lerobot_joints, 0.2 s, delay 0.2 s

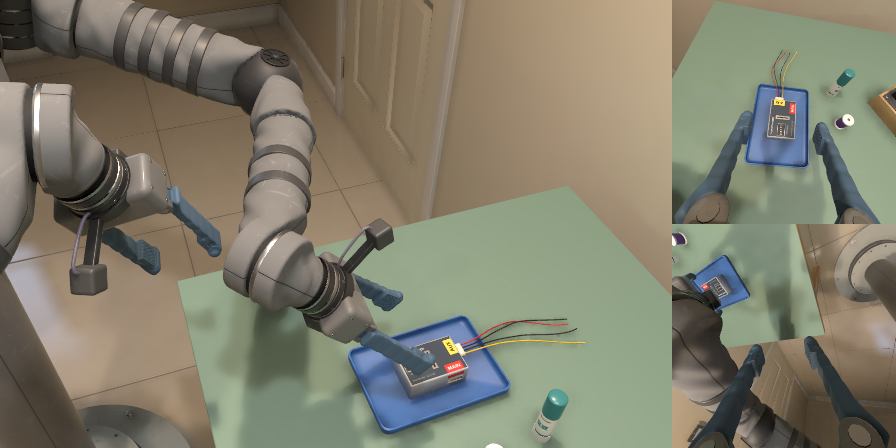R joints 85 25 -71 118 117 -98 -1, 421 54 273, 9 43 -90, -82 -48 -32, 61. L joints 73 20 -83 87 80 -129 -30, 668 165 128, 50 46 -73, 68 -73 0, 90. Camera 793 -335 807, -30 66 -69, 91 42 1
{"right_j1.pos": 84.7, "right_j2.pos": 25.4, "right_j3.pos": -70.5, "right_j4.pos": 118.5, "right_j5.pos": 117.4, "right_j6.pos": -98.3, "right_j7.pos": -1.1, "right_grip.pos": 49, "left_j1.pos": 73.3, "left_j2.pos": 20.4, "left_j3.pos": -82.9, "left_j4.pos": 87.2, "left_j5.pos": 79.5, "left_j6.pos": -129.2, "left_j7.pos": -29.8, "left_grip.pos": 73}

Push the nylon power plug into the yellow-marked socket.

{"right_j1.pos": 84.7, "right_j2.pos": 25.4, "right_j3.pos": -70.5, "right_j4.pos": 118.5, "right_j5.pos": 117.4, "right_j6.pos": -98.2, "right_j7.pos": -1.1, "right_grip.pos": 49, "left_j1.pos": 76.1, "left_j2.pos": 20.3, "left_j3.pos": -83.6, "left_j4.pos": 89.4, "left_j5.pos": 85.2, "left_j6.pos": -133.1, "left_j7.pos": -26.0, "left_grip.pos": 77}
